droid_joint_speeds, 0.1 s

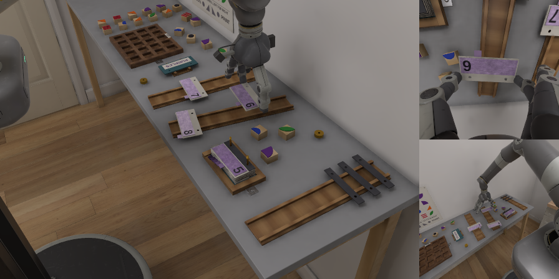R joints 21 59 32 82 -51 55 -80, 705 3 79, 3 1 -100, 2 100 1, 114, tips 0 -72 176, 30 107 171, 0 65 178, -30 106 171. Torso joints 886. Camera 297 -844 723, 23 72 -66, 93 -36 -7

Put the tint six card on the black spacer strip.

[0.42, -0.27, 0.08, 0.42, 0.06, -0.10, -0.34, 0.35, 0.000, 0.000, 0.000, 0.000, 0.023, -0.018, 0.000, 0.010, 0.000, 0.000, -0.019, 0.009, -0.001]
